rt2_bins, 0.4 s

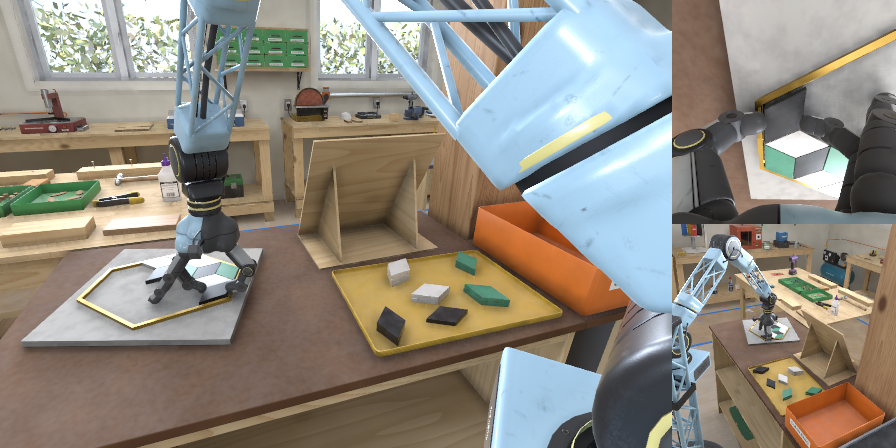R 704 -244 907, 1 0 -100, 88 47 1, 38, tips 0 -33 158, 30 111 168, 0 29 160, -30 111 167. Base. Camera 197 210 1329, 41 -82 -39, -89 -45 1

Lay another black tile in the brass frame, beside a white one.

0 128 128 130 128 128 128 185 128 125 128 128 124 130 128 131 129 128 128 128 128 128 128
